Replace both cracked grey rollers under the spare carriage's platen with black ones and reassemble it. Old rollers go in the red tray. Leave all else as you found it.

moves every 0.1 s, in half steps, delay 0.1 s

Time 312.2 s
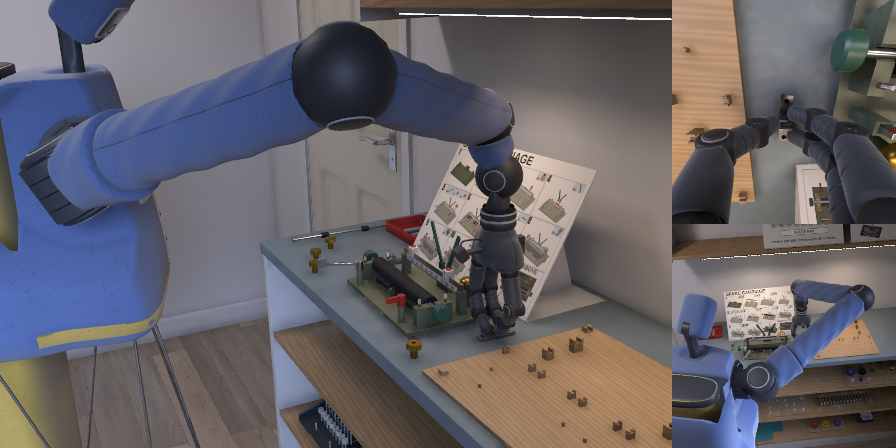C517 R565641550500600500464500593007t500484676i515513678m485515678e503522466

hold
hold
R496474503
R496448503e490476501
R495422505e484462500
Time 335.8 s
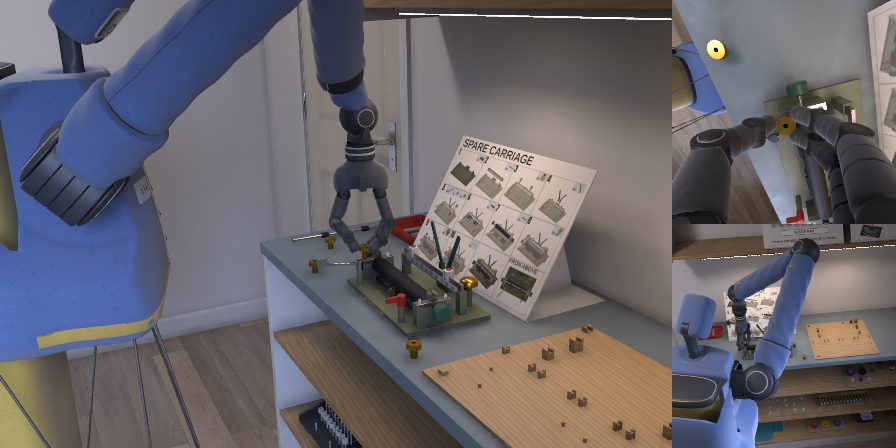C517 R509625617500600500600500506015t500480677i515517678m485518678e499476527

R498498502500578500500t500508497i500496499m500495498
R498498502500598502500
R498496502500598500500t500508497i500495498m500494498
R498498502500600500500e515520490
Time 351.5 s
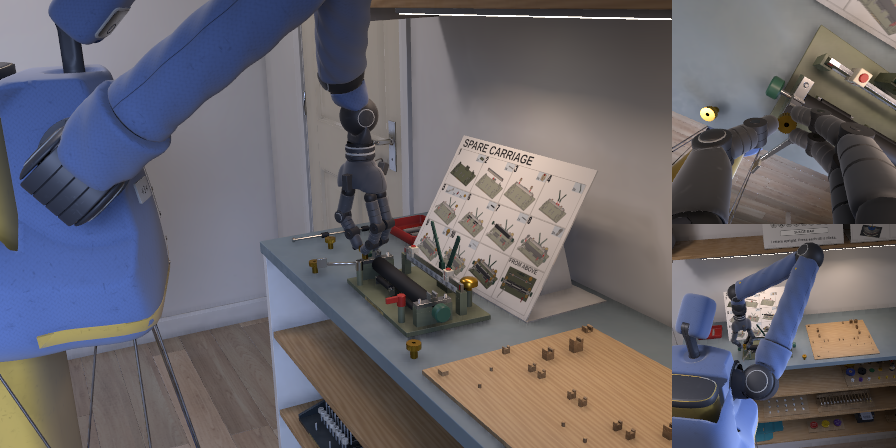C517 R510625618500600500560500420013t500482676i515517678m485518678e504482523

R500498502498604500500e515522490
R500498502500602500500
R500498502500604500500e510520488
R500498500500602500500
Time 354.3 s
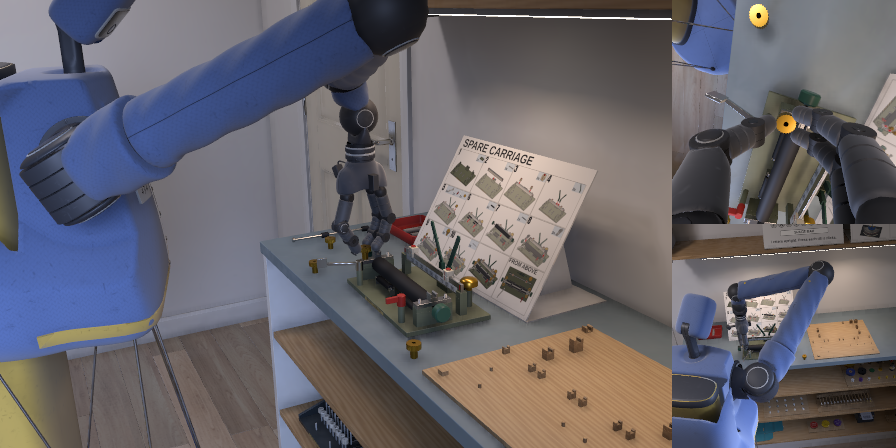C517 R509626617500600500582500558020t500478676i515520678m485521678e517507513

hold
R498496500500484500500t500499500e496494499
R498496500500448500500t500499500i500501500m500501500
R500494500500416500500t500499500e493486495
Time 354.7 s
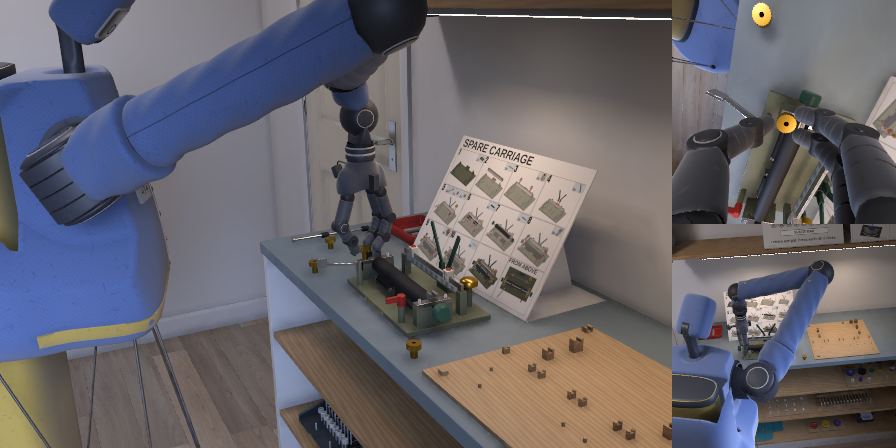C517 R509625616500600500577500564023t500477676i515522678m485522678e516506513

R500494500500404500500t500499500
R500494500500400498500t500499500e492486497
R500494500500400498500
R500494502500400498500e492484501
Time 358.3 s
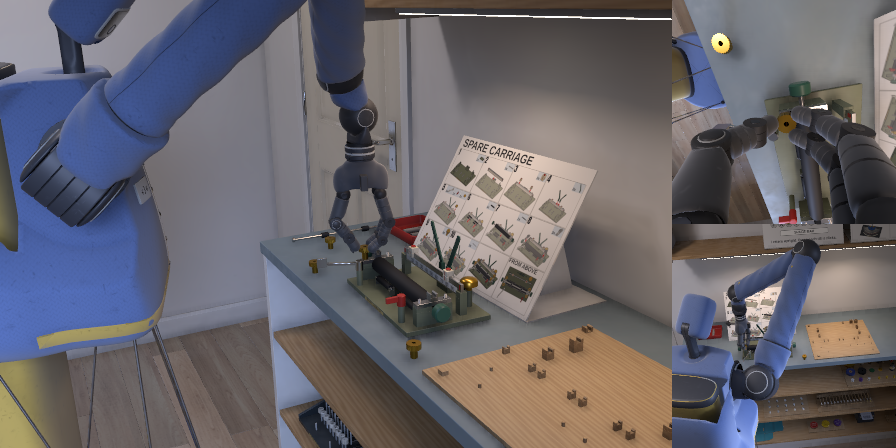C517 R509625617500600500599500511013t500482676i515518677m485517678e500477526

R499498504500580500500t500510497i500493498m500492498
R499498504500596500500t500510496i500492497m500492497e514520488
R499498504500600500500
R499498504500600500500e517522489
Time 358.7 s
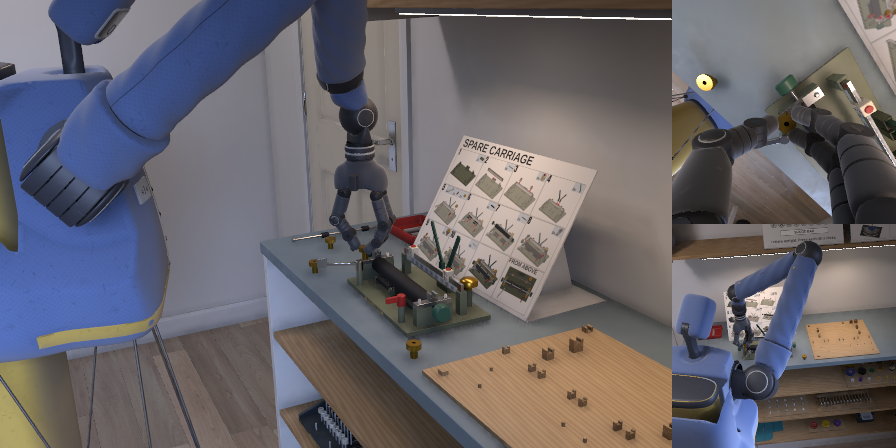C517 R509625617500600500590500457013t500482676i515518677m485517678e502479524

R501498504500600500500
R500498502500602500500e515520490
R500498502500604500500
R500498502500602500500e513522490
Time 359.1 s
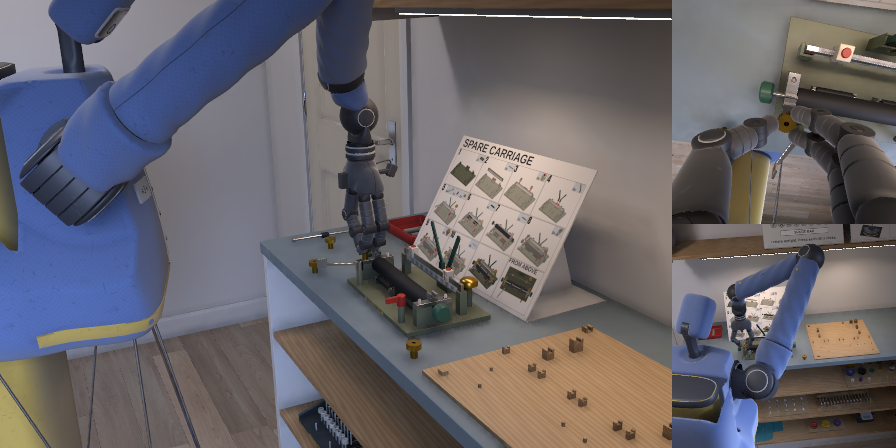C517 R510625618500600500530500405012t500482676i515517677m485517677e505484522

R500498502500602500500
R500498502500604500500e513522490
R500498500500604500500
R500498500500604502500e511522492
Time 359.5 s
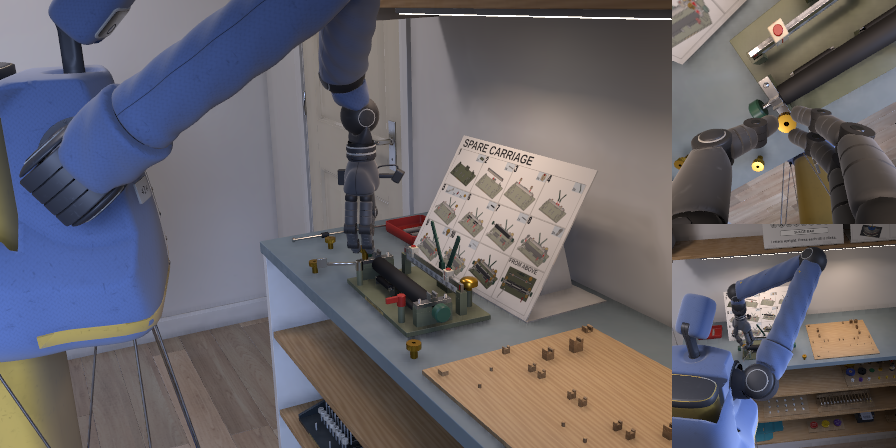C517 R510625618500600500458501409012t500482676i515517677m485516677e508489520

R500498500500604502500
R500498498498602500500
R500498498498600500500e513522490
R498498498498600500500
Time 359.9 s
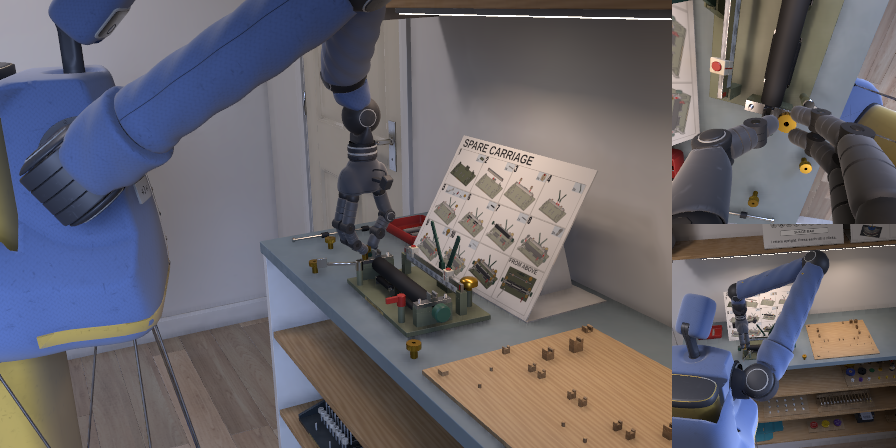C517 R511625617500600500412500453012t500482676i515517677m485517677e510492518

R498498498500598500500e508518489
R498498498500598500500
R498498498500598502500e508518489
R496498499500600502500
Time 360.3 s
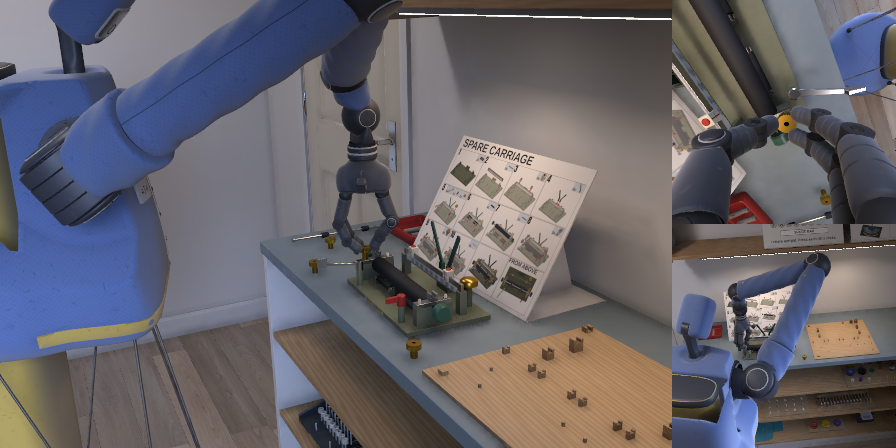C517 R511625617500600500405500531012t500482676i515517677m485517677e512496516

R496498499500598500500
R496498499498600500500e509520493
R496498499500598500500
R496498501500598500500e507516493
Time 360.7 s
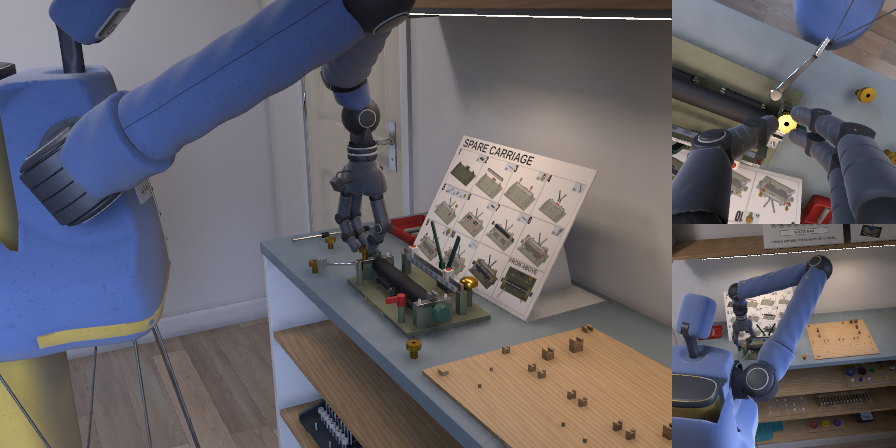C517 R510625616500600500441500581012t500482676i515517677m485517677e513499515

R494498501500598502500
R494498501500598502500e507516495
R496498501500600502500
R494498503500598500500i500493498
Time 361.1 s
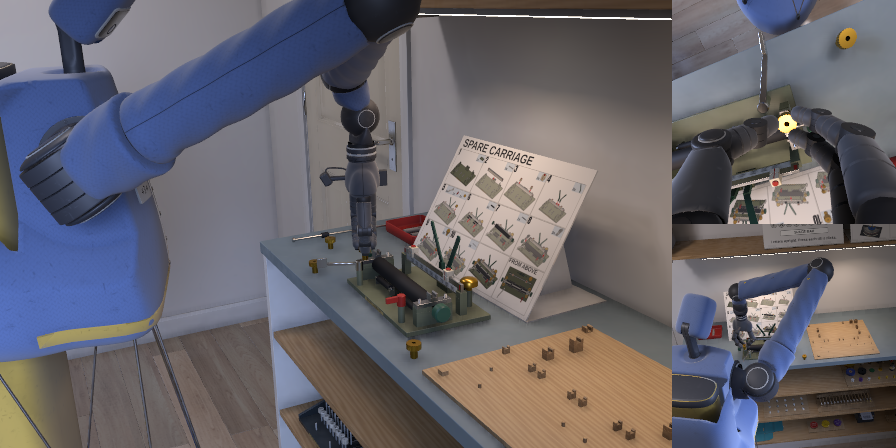C517 R510625616500600500517500599012t500482676i515518677m485517677e515503513

R494498503500600500500t500504499i500497499m500496499e508518497
R496498503500600500500t500499500i500501500m500501500
R496498503500590502500t500498500i500502500m500502500
R496498503500556502500t500497500i500503500m500503500e503512495
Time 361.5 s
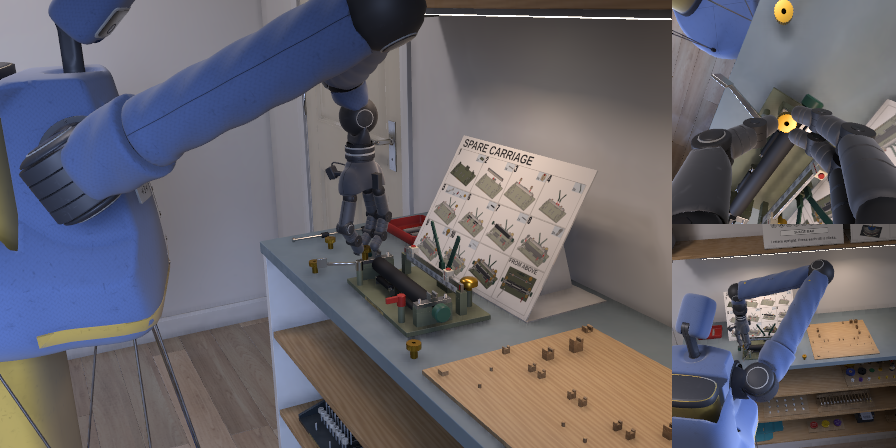C517 R509625616500600500576500565015t500481676i515519678m485518678e517506513

R498498502t500497500i500503500m500503500
hold
hold
R498496500500460498500t500498500m500502500
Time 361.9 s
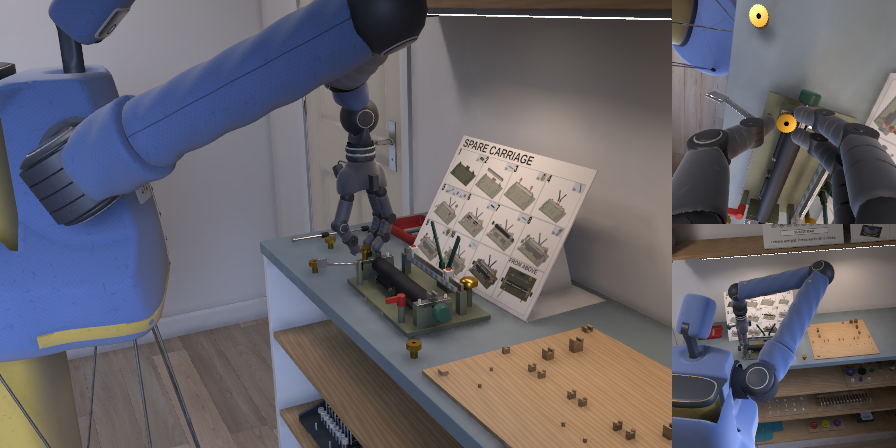C517 R509626616500600500581500558021t500478676i515522678m485521678e516506513

R498494500500420498500i500501500e494490501
R500494502500402498500
R500494502500402500500e492486501
R500494500498402500500
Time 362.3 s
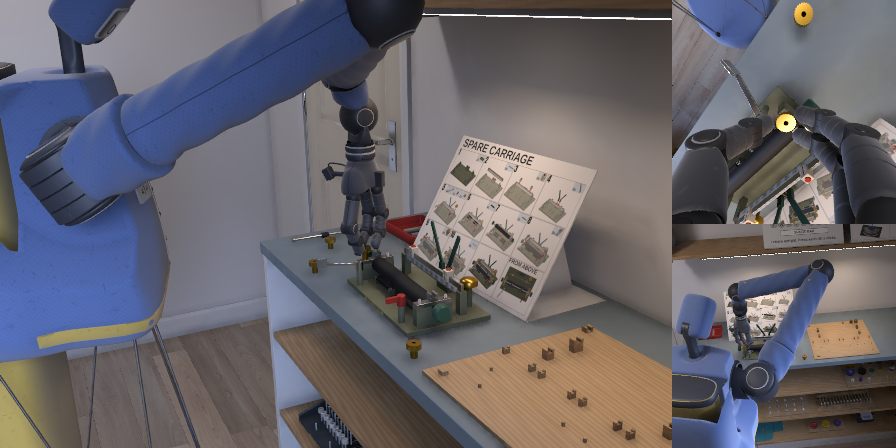C517 R510625616500600500532500595024t500476676i515523678m485522678e515503513

R500494500500400498500t500499500
R500498502500400498500e494488501
R500498502500402500500
R501498504500402500500e493484505
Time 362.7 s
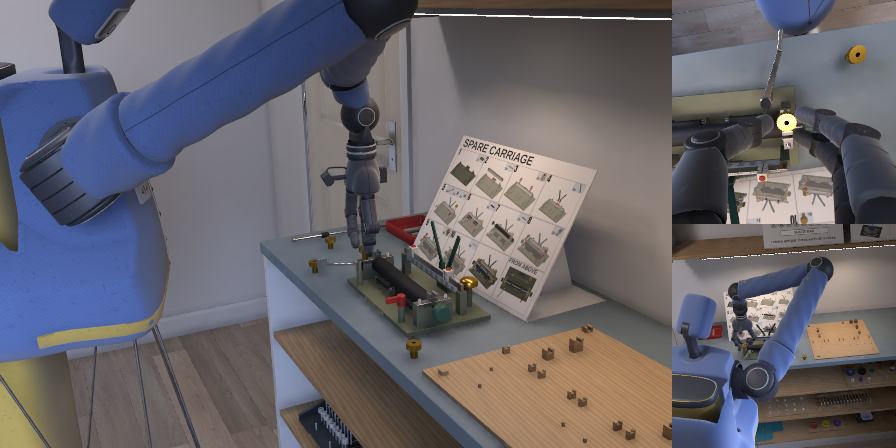C517 R510625616500600500470500595025t500476676i515523678m485523678e514501514

R499498504500402498500
R499498504500400498500
R498498502500402500500e492488503
R499496504500400500500
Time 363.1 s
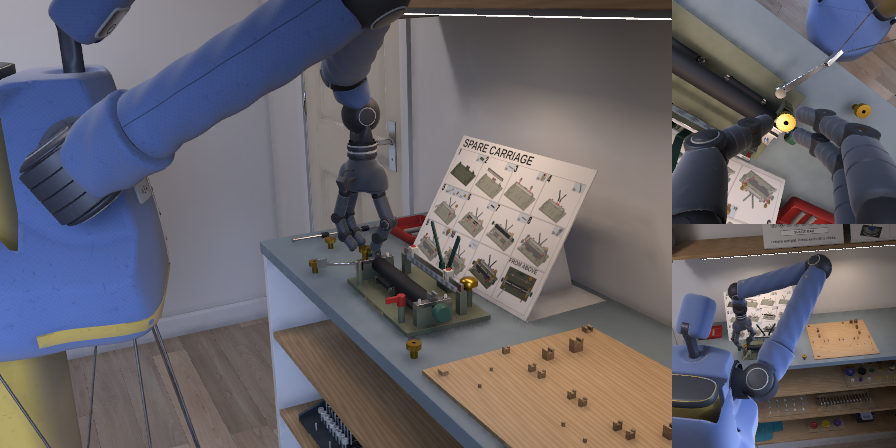C517 R511625617500600500415500552025t500475676i515523678m485523678e512497515

R497496505500400498500
R499498504500402498500e493486505
R498498502500400500500
R497498505500400500500e493484505
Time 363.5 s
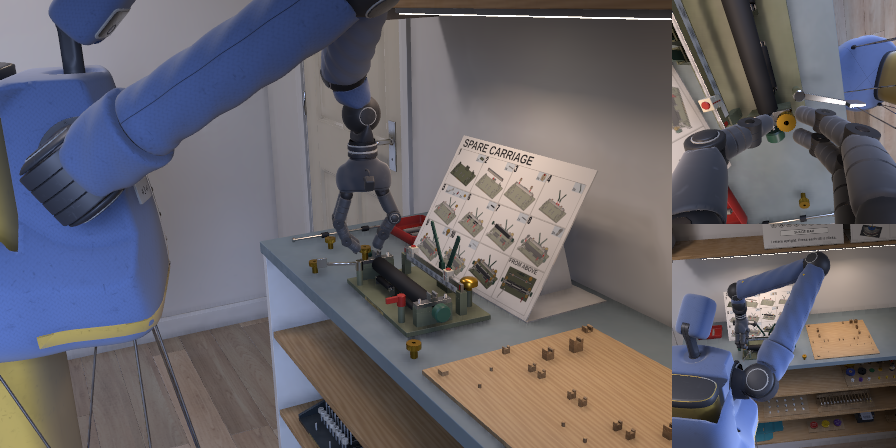C517 R511625617500600500403500474025t500475676i515523678m485523678e510493517

R497498505500402498500
R497498505500402498500e491482509
R494498503500400500500
R494500503500400500500e492486503
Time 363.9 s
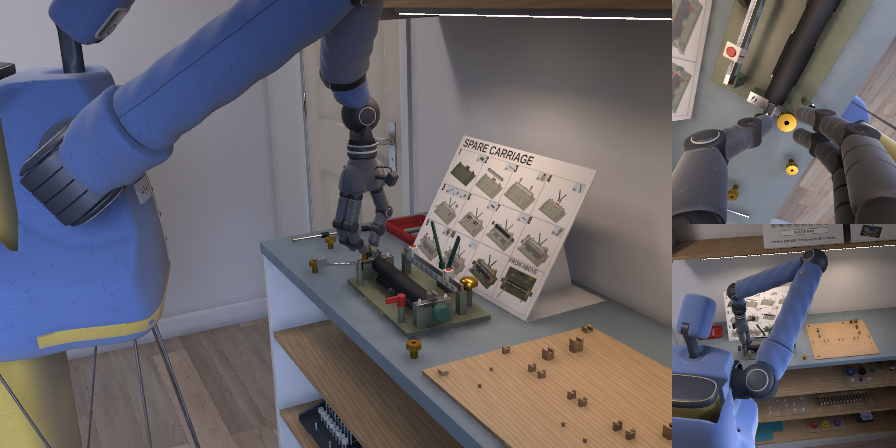C517 R510625618500600499437500423025t500475676i515523678m485523678e509490519

R496502503502400500500t500504500i500496500m500496500
R496502503502402498500e491486505
R496502501500408498500t500504500m500496500
R494498503500440500500t500504500i500496500m500496500
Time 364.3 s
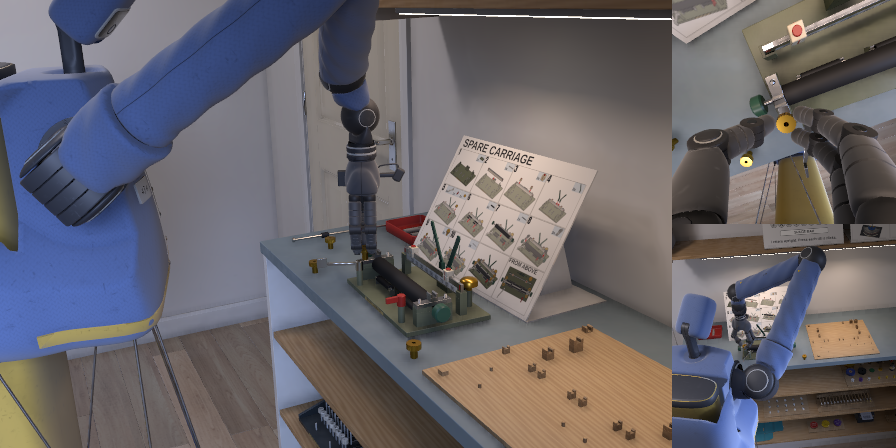C517 R510626618500600500503500400018t500479676i515520678m485520678e507486521

Rt500502499i500498499m500498499
Rt500506497i500495498m500495498
Rt500510496i500492497m500492497
R498498502500506498500t500506498i500495499m500496499
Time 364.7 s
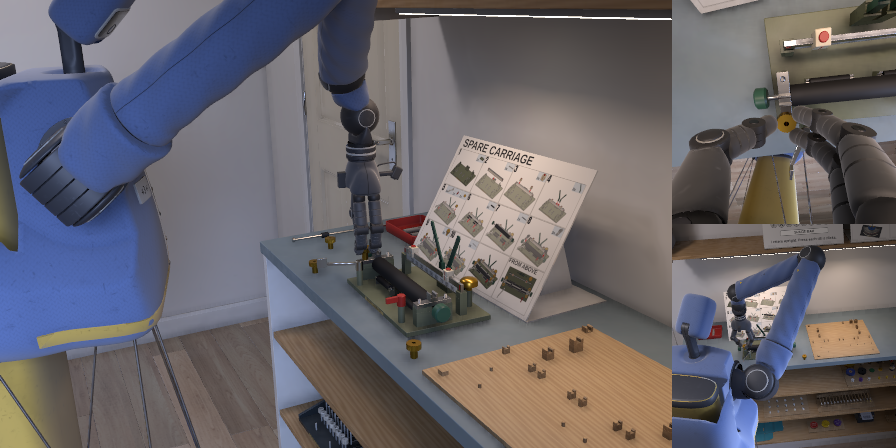C517 R510626618500600500521500402014t500482675i515518677m485517677e506485521

R500498502500540500500i500495499m500496499
R500496502500576500500e509516491
R502498500500596500500t500506498i500494498m500495498
R500498500498600500500t500507498i500493498m500494498e511518492
